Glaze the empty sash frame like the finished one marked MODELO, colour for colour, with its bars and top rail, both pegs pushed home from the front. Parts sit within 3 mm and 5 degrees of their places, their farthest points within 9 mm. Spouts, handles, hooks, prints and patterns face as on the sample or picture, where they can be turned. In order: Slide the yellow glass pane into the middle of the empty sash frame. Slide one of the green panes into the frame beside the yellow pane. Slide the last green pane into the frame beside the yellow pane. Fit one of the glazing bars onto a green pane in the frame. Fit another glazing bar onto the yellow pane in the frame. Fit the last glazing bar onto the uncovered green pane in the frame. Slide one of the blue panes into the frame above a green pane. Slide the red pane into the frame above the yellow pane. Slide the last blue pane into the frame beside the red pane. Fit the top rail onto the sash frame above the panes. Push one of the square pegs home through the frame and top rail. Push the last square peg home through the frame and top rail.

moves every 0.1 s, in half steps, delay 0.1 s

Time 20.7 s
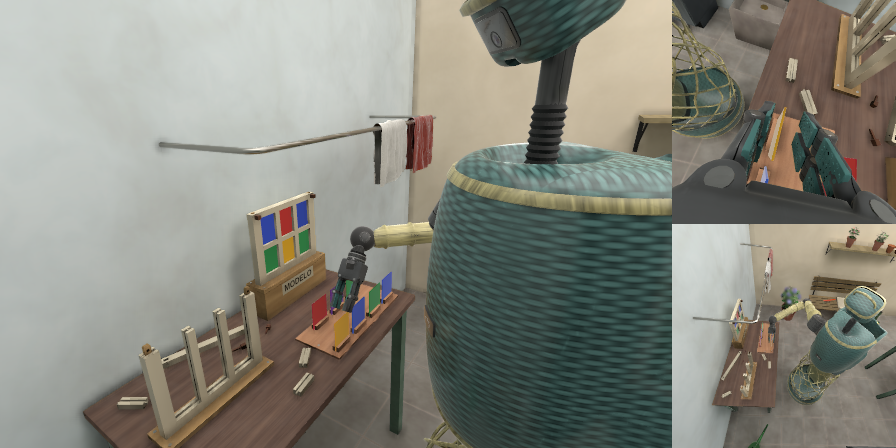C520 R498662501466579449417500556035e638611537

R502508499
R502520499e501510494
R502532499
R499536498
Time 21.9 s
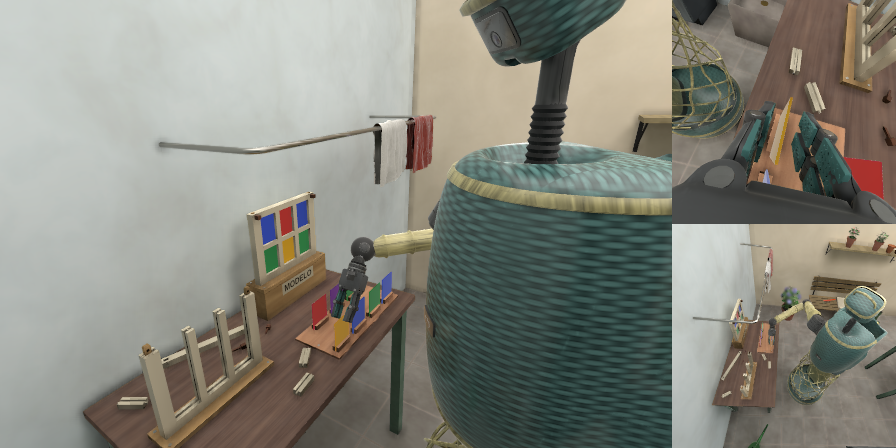C520 R498672501466579449417500556029e638614536

hold
hold
hold
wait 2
R500486500
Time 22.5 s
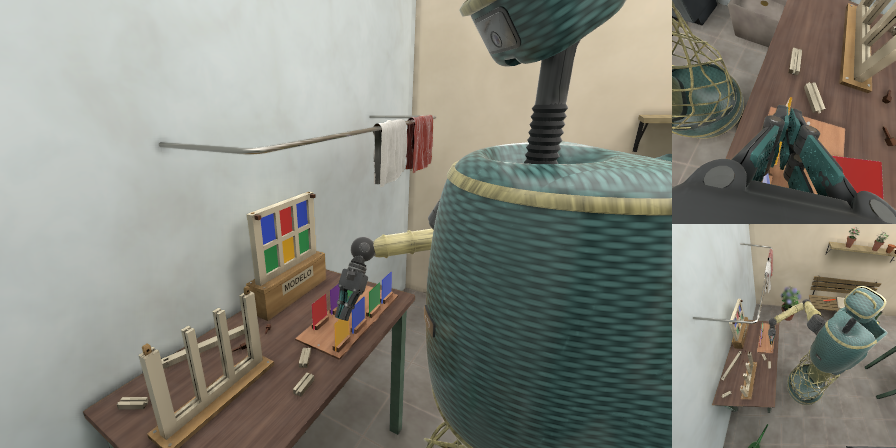C520 R498672501466579449417500556003e638614536

R502468499
R505444497497502495500e504490502
R509422496494504492500e502482506
R517404496493504486500e501474512
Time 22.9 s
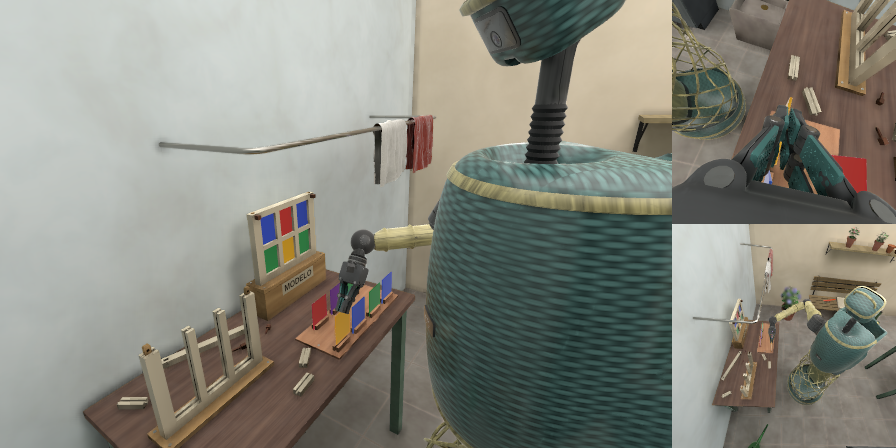C520 R499663501467579448418503557003e639612536

R522396492489506481500e497472514
R525396490487506477500e494472516
R523394491487508475500
R514394488490508475500
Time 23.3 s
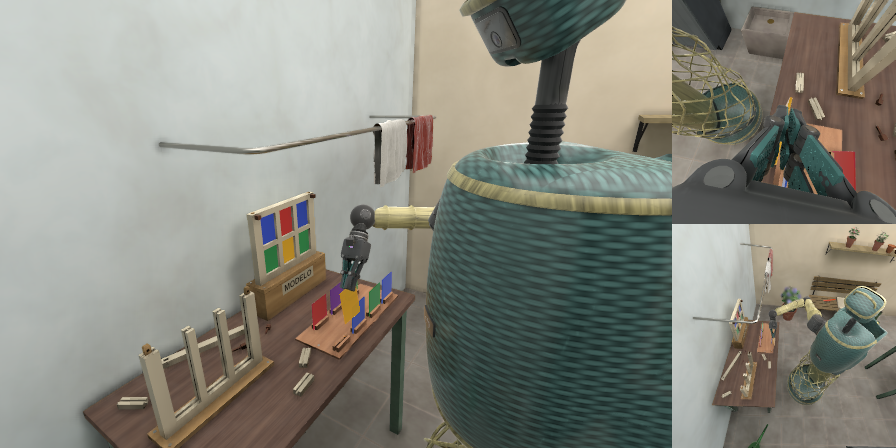C520 R505637499477579443423521560003e638605540

R500396483495508475500
R481400476503508473500
R461406471511508473500
R440424466516508477500e365466569
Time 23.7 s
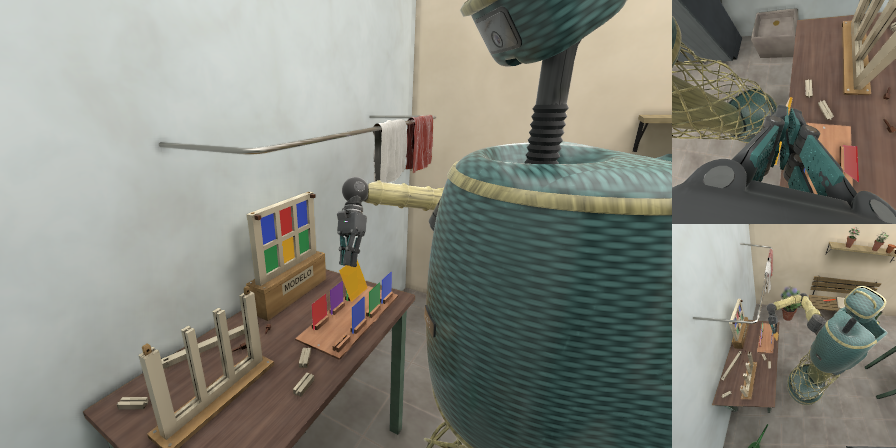C520 R503618496488583445431533565003e629597547

R426440463520508484500e347486560
R417454457523508491500e349462553
R412466449522506497500
R410482440519502506500
